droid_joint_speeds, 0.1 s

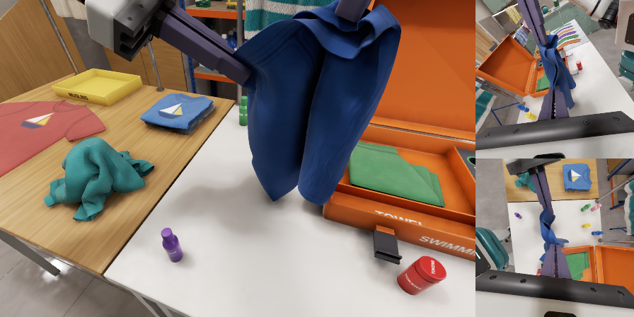R joints 146 33 -96 85 -51 105 6, 401 -144 1149, 23 12 -97, 77 -63 10, 3. L joints 91 28 -57 85 124 -77 122, 454 -39 1068, -13 -84 -53, -88 34 -32, 3. Torso joints 202. Base. Head -5 42. Camera 153 -8 1178, 74 -7 -67, -9 -100 0

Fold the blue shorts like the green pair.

[0.08, 0.03, -0.05, 0.14, -0.02, -0.08, 0.39, 1.00, 0.41, -0.13, -0.15, -0.13, -0.23, -0.10, -0.27, 1.00, -0.006, 0.000, 0.000, 0.00, 0.00, 0.00]
